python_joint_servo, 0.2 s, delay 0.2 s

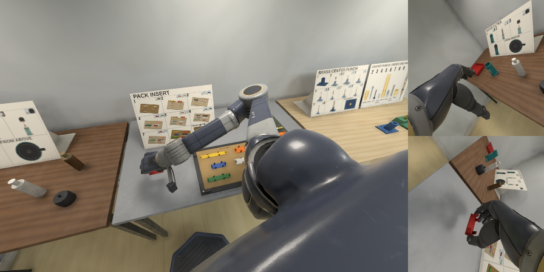R joints 44 84 -113 117 33 -46 32, 450 -76 85, 33 -17 -93, 52 85 3, 50, tips 14 14 124, 21 85 125, 3 73 125, -12 73 121, -28 75 109. L joints 20 35 13 118 -1 -94 -8, 484 427 254, 33 18 -93, -82 -43 -37, 96, tips 15 12 123, 21 -106 124, 4 -106 125, -13 -107 122, -28 -104 102. Torso joints 627. Base. Head -40 48. Camera 96 -49 626, 51 -43 -74, -64 -77 0
right.servo_j([0.770, 1.470, -1.964, 2.039, 0.581, -0.800, 0.567])
right.gripper.move(0.050)
right.move_thumb(0.014, 0.014, 0.124)
right.move_index(0.021, 0.085, 0.125)
right.move_middle(0.003, 0.073, 0.125)
right.move_ring(-0.012, 0.073, 0.121)
right.move_little(-0.028, 0.075, 0.109)
left.servo_j([0.349, 0.618, 0.235, 2.065, -0.025, -1.641, -0.147])
left.gripper.move(0.096)
left.move_thumb(0.015, 0.012, 0.123)
left.move_index(0.021, -0.106, 0.124)
left.move_middle(0.004, -0.106, 0.125)
left.move_ring(-0.013, -0.107, 0.122)
left.move_little(-0.028, -0.104, 0.102)
torso.move(0.627)
base.move(0.000, 0.000, 0.000)
head.move(-0.697, 0.837)

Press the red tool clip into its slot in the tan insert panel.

right.servo_j([0.769, 1.469, -1.964, 2.036, 0.582, -0.798, 0.566])
right.gripper.move(0.034)
right.move_thumb(0.016, 0.030, 0.122)
right.move_index(0.021, 0.071, 0.124)
right.move_middle(0.004, 0.071, 0.125)
right.move_ring(-0.013, 0.073, 0.121)
left.servo_j([0.349, 0.618, 0.234, 2.062, -0.026, -1.639, -0.146])
base.move(-0.066, -0.088, 0.003)
